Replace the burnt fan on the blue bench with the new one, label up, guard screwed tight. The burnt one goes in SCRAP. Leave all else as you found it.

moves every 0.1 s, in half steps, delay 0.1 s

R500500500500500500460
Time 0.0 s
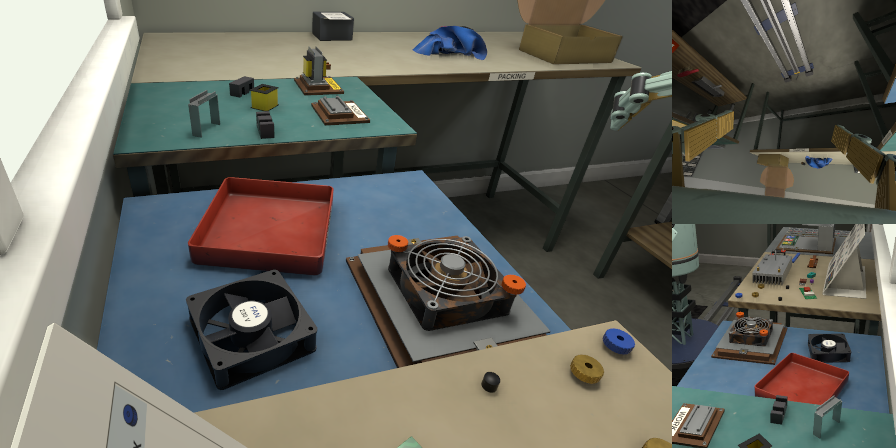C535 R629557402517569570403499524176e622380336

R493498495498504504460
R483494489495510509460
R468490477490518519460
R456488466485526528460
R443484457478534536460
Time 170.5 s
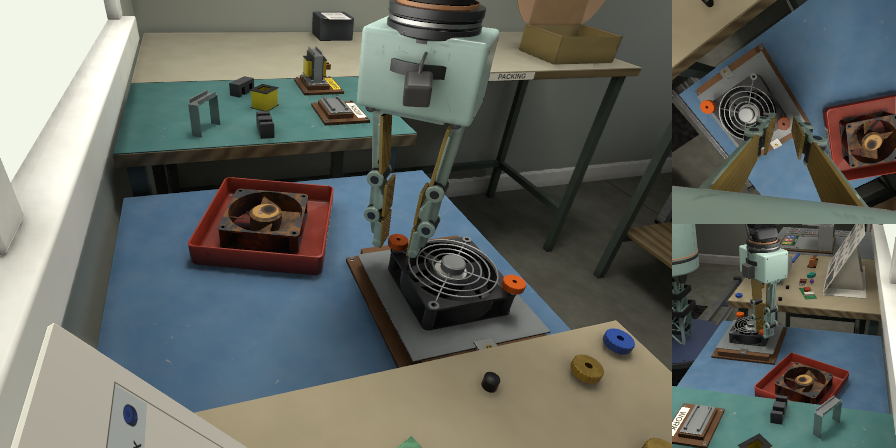C535 R524581364500600500405500532033e594410325

R500500500500420500500
R500500500500418500500
R500500500500418500500
R500502500500418500500
R500502500500420500486
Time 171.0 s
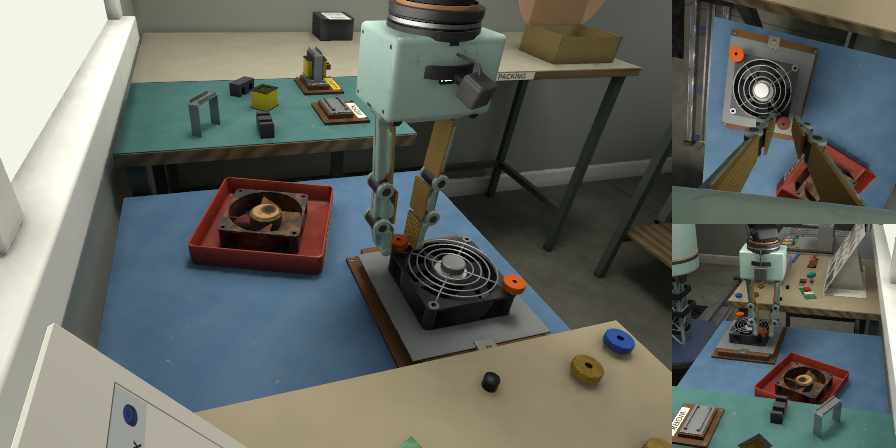C535 R524581364500600500410500457033e594410324

R500500500500446500500
hold
R500500500500524500500
R499500498498560501500
R499500498498578501500
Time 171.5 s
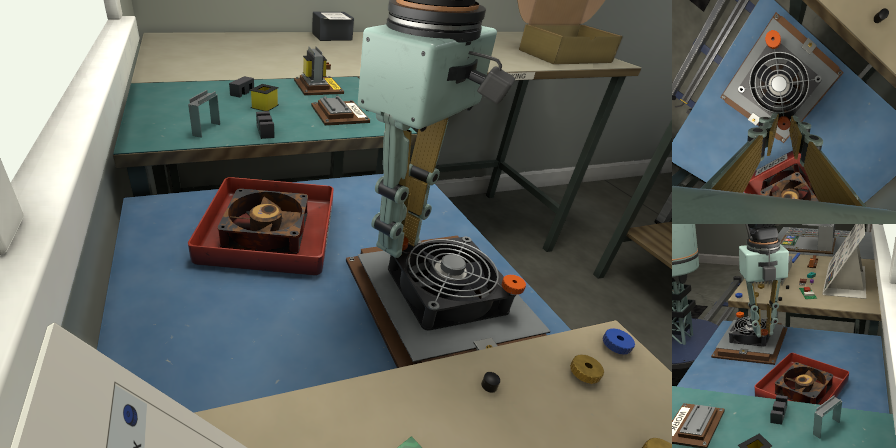C535 R524581364501600500428501431024e594410324

R499500498500582500500
R499500498500582500500
R499500498500582500500
R499500498500582500500
R499500498500582500500
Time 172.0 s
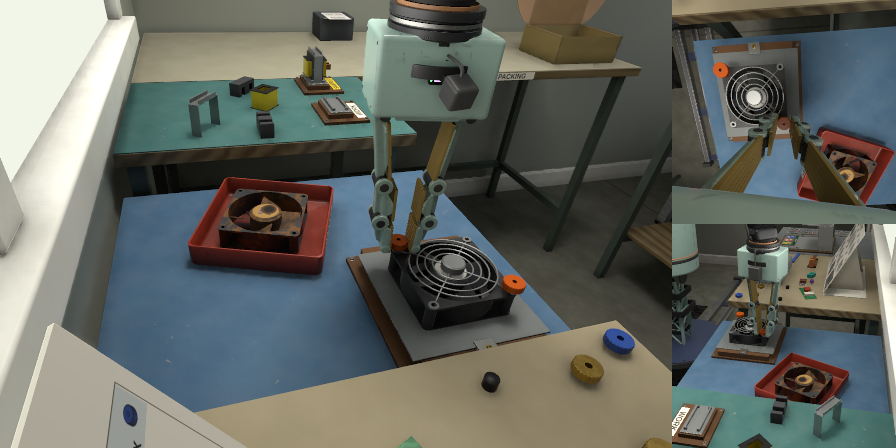C535 R524581364500600500400500499024e594410325

R499500498500582500500
R499500498500582500500
R499500498500582500500
R499500498500580500500
R499500498500582500500
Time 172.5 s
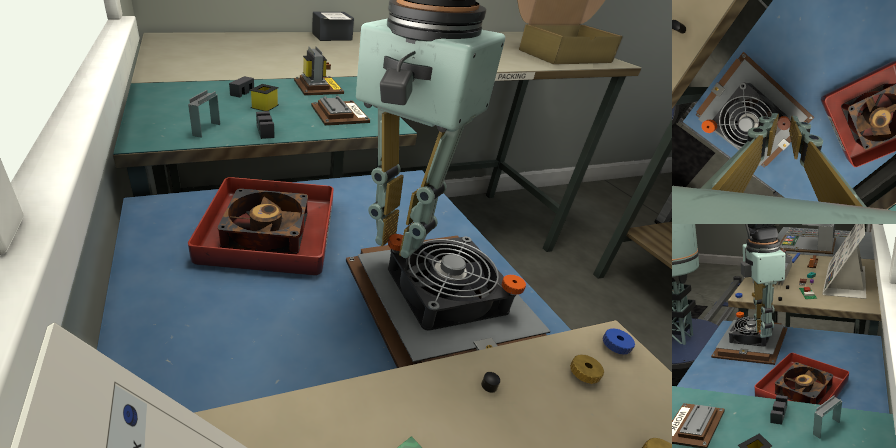C535 R524581364501600500427500568024e594410324

R499500498500582500500
R499500498501582502500
R499500498501582502500
R499500498498582501500
R499500498498582501500
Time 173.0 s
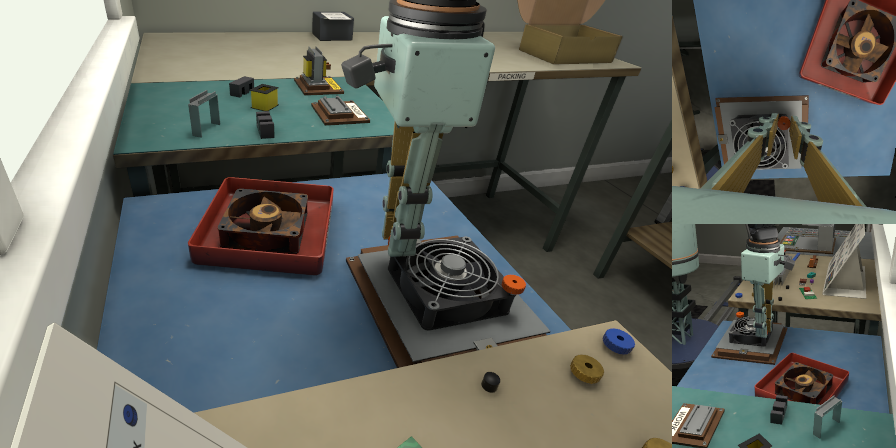C535 R524581364500600500495500600024e594410324

R499500498500582500500
R499500498500582500500
R499500498500582500500
R499500498501582502500
R499500498501582502500
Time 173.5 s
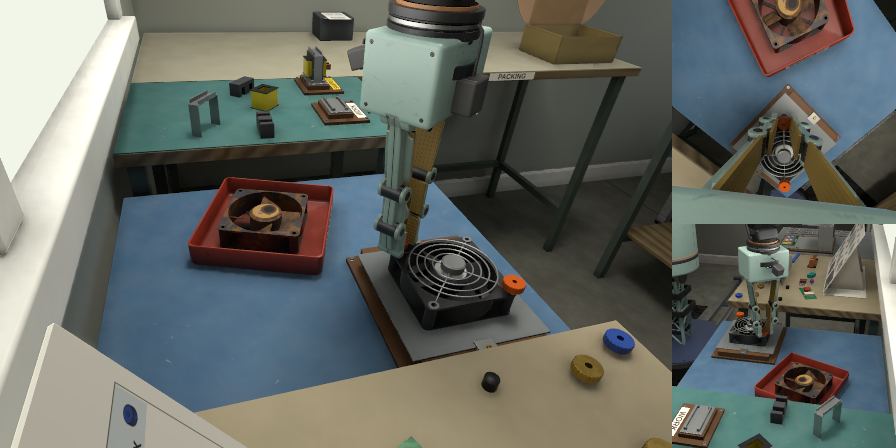C535 R524581364500600500571500570024e594410324

R499500498500582500500
R499500498498582501500
R499500498498582501500
R499500498500582500500
R499500498500582500500
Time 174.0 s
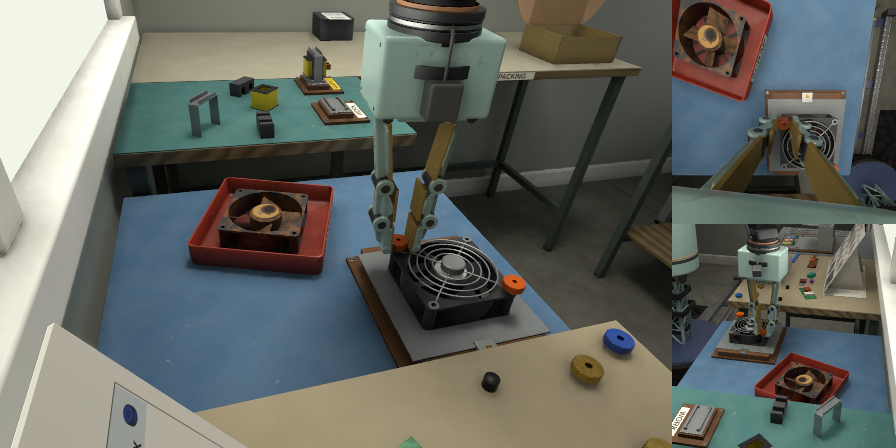C535 R524581364501600500600499501024e594410324

R499500498501582502500
R499500498500582503500
R499500498498582501500
R499500498498582501500
R499500498500582500500
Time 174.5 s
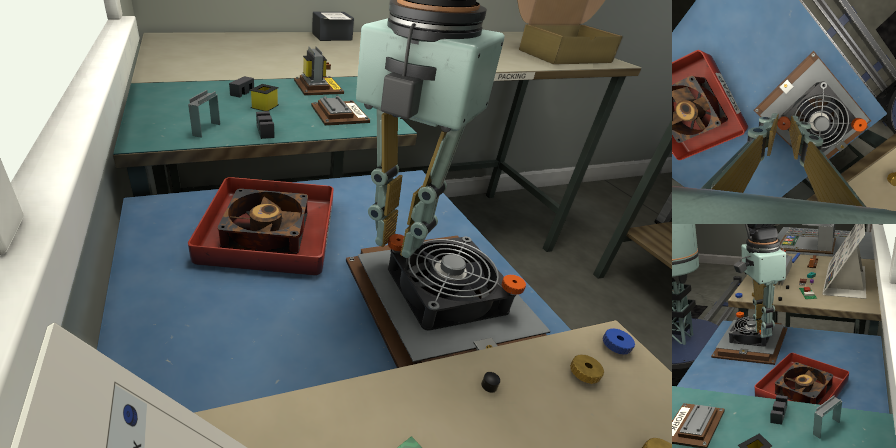C535 R524581364500600500578500437024e594410325

R499500498500582500500
R499500498501582502500
R499500498501582502500
R499500498500582500500
R499500498500580500500
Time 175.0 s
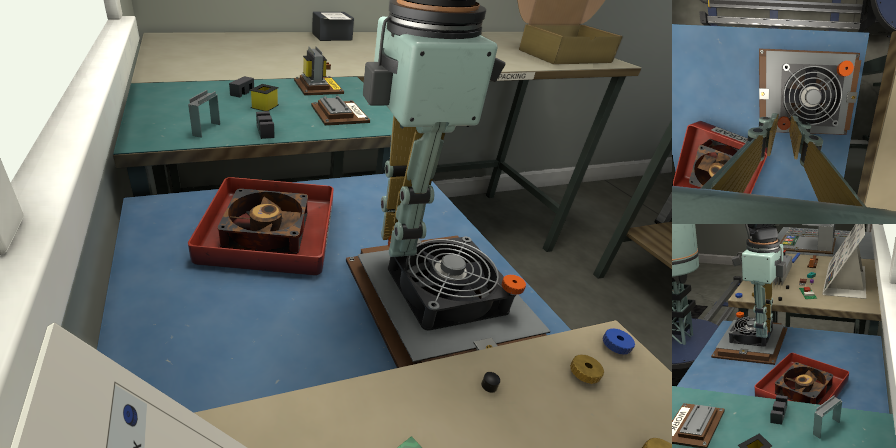C535 R524581364500600500512500401024e594410324

R499500498501566502500
R499500498500534503500
hold
hold
R499500498500498500510
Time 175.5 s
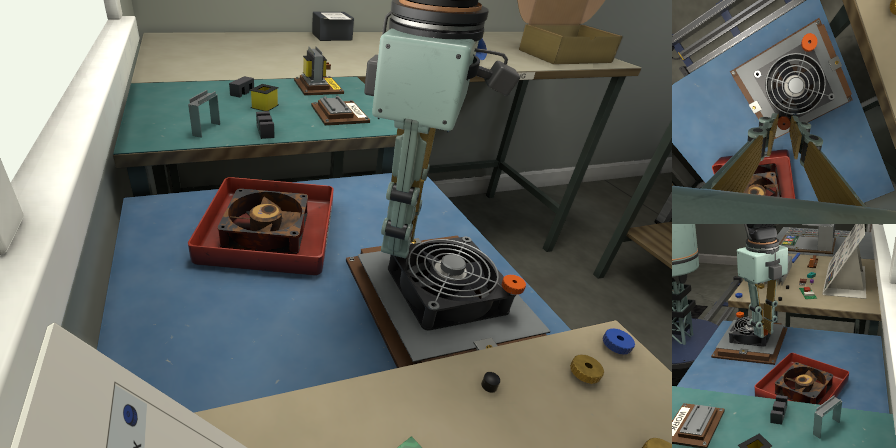C535 R524581364500600500467500406024e594410325

R499498498500490500508
R499498498500462500500
R499498498500434500500
R500500500500422500500
R500500500500418500500
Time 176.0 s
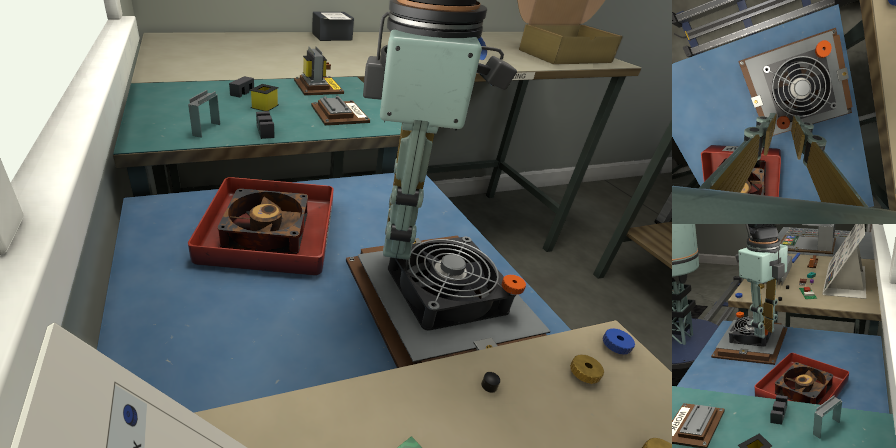C535 R524580363500600500493500400032e594409324

R500500500500418500500
R500500500500420500500
R500500500500420500500
R500500500500418500500
R500500500500418500500
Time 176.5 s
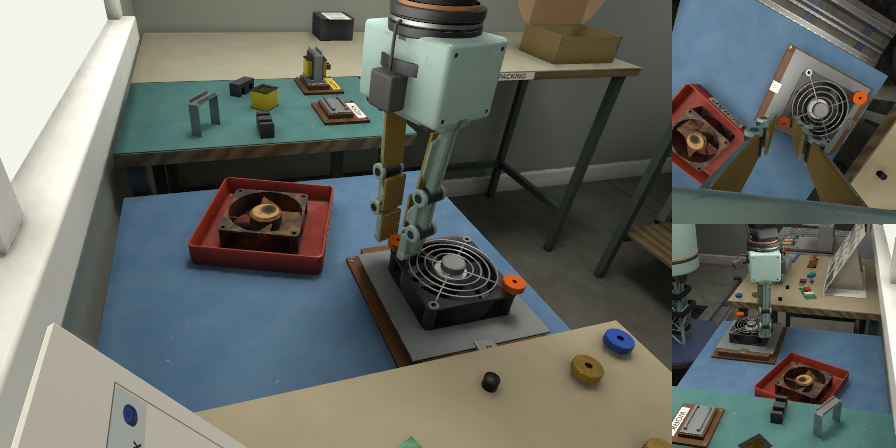C535 R524580363500600500569500428032e594409324

R500500500499418498500
R500500500499420498500
R500500500500420500500
R501500502500420500500
R500500500500418500500
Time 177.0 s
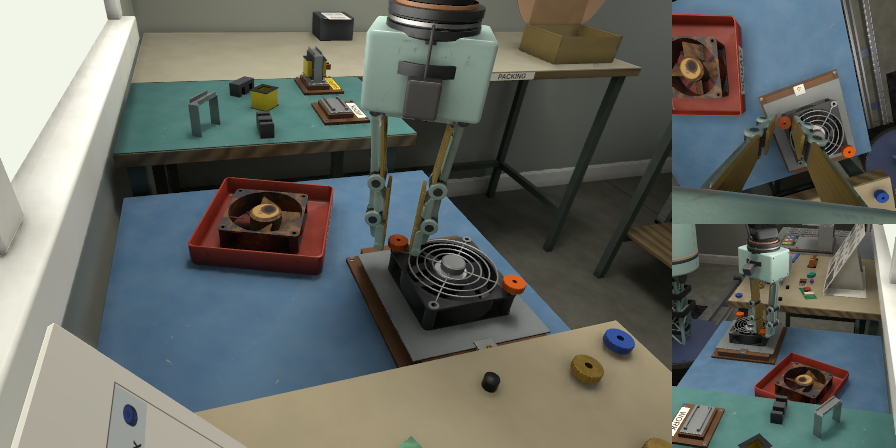C535 R524581363500600500599500489032e594410324

R500500500500418500500
R500500500500418500500
R500500500500420500500
R500502500500420500500
R500500500500420500500
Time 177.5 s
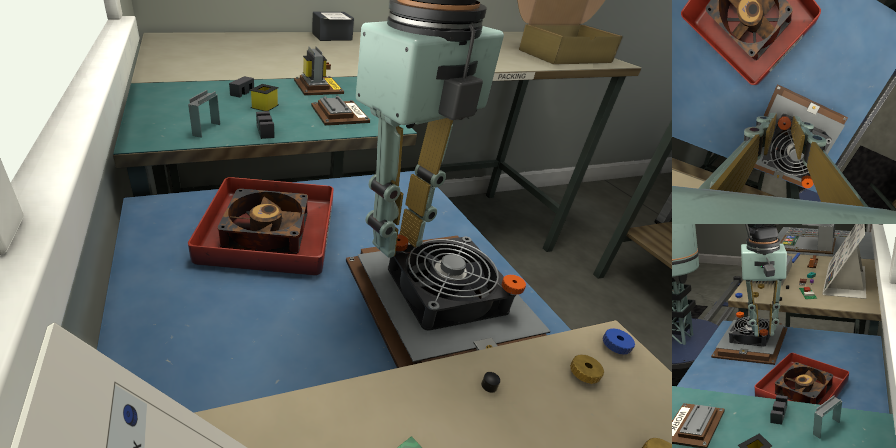C535 R524581364500600500579500561032e594410324

R500500500500420500500
R500500500500418500500
R500500500500418500500
R500500500500420500500
R500500500500420500500
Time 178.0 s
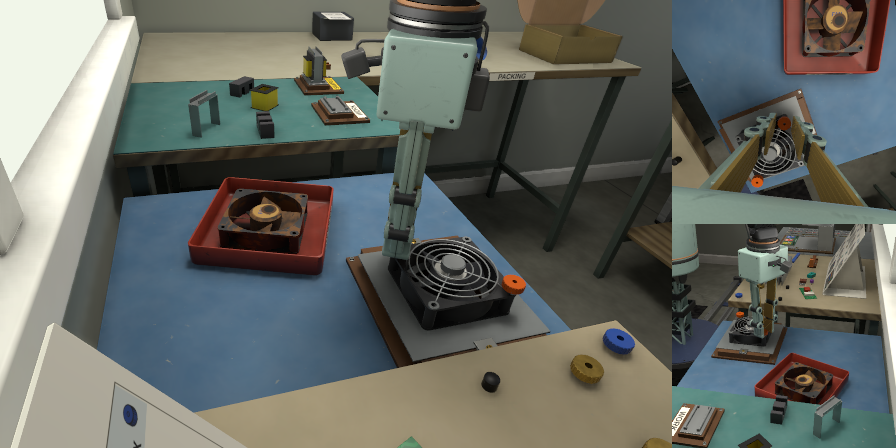C535 R524581364500600500514500599032e594410324

R500500500500418500500
R500500500500420500500
R500500500500420500500
R500500500500418500500
R500500500500418500500
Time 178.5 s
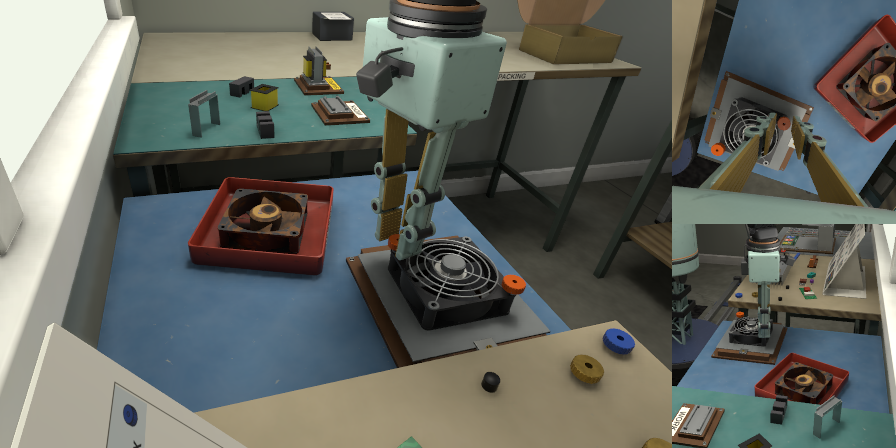C535 R524581364500600500441500581032e594410324

R500500500500420500500
R500500500500420500500
R500500500500418500500
R500500500500420500500
R500500500500420500500
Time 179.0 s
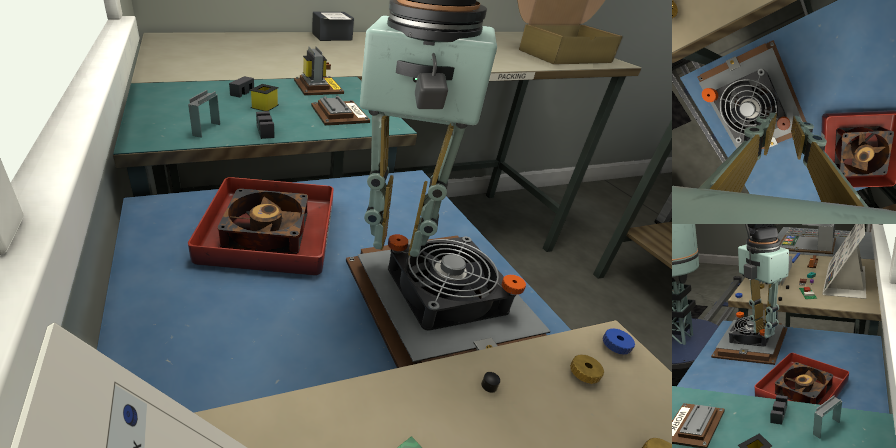C535 R524581364500600500400500510032e594410324

R500500500500418500500
R500500500500418500500
R500500500500420500500
R500502500500420500487
R500502500500444500500
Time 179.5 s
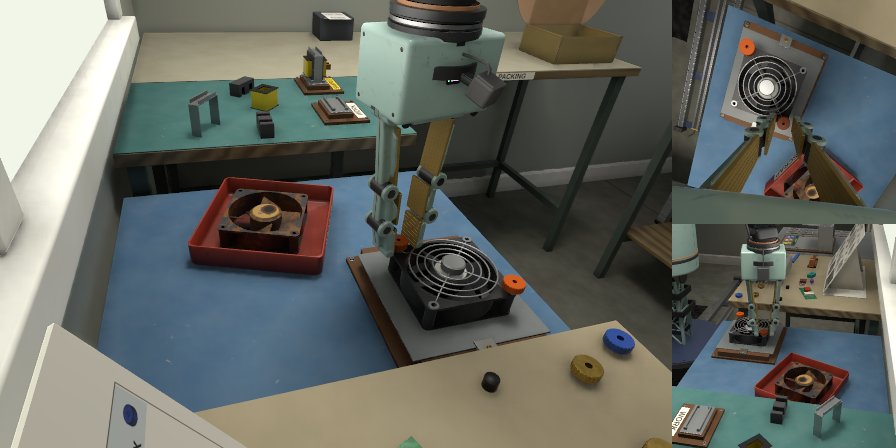C535 R524581364500600500417500444032e594410324

R500500500500480500500
R500500500500524500500
R499500498500560500500
R499500498500578500500
R499500498500582500500
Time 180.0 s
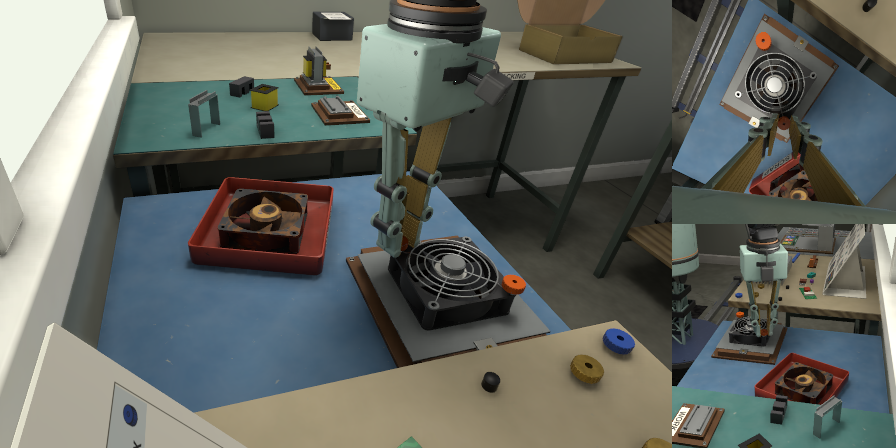C535 R524581364500600500415500447023e594410324

R499500498500582500500
R499500498500584500500
R499500498500584500500
R499500498501582502500
R499500498501582502500
